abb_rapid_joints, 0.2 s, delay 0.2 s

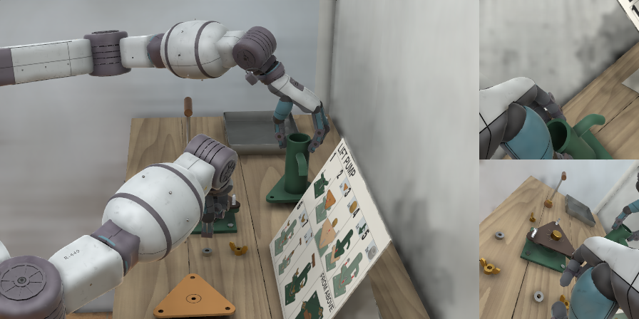R joints 105 46 -65 101 94 -66 -25, 751 -88 84, 1 4 -100, 26 97 4, 15, tips 24 33 133, 26 83 135, 9 54 92. L joints 121 36 -74 76 64 -70 30, 974 177 160, -1 1 -100, -98 18 1, 48, tips 22 -23 153, 34 -91 155, 8 -91 154. Torso joints 283. Base. Camera 671 -1567 944, 8 90 -43, 100 -9 1
T_ROB_R: MoveAbsJ [105.4,45.6,-65.2,101.4,93.6,-65.9,-25.5], vmax, fine, tool0;
T_ROB_R: g_MoveTo 15.3;
T_ROB_R: Set_thumb [24.2,33.0,133.1];
T_ROB_R: Set_index [25.6,83.2,135.0];
T_ROB_R: Set_middle [8.7,54.2,92.3];
T_ROB_L: MoveAbsJ [120.7,35.6,-73.8,76.2,64.4,-70.0,30.1], vmax, fine, tool0;
T_ROB_L: g_MoveTo 47.8;
T_ROB_L: Set_thumb [21.6,-22.8,153.2];
T_ROB_L: Set_index [34.4,-90.7,154.5];
T_ROB_L: Set_middle [8.2,-91.2,154.4];
Set_torso [283.2];
Set_base [0.0,0.0,0.0];

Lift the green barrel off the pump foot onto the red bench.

T_ROB_R: MoveAbsJ [105.3,45.7,-65.2,101.5,93.6,-65.9,-25.5], vmax, fine, tool0;
T_ROB_R: g_MoveTo 15.2;
T_ROB_R: Set_index [25.6,82.9,135.0];
T_ROB_R: Set_middle [8.8,54.0,92.0];
T_ROB_L: MoveAbsJ [119.6,35.8,-74.6,76.5,63.5,-68.3,30.7], vmax, fine, tool0;
T_ROB_L: g_MoveTo 32.7;
T_ROB_L: Set_thumb [23.5,-54.8,145.8];
T_ROB_L: Set_index [32.0,-74.9,151.0];
T_ROB_L: Set_middle [8.3,-74.9,148.9];
Set_base [0.0,0.1,0.0];
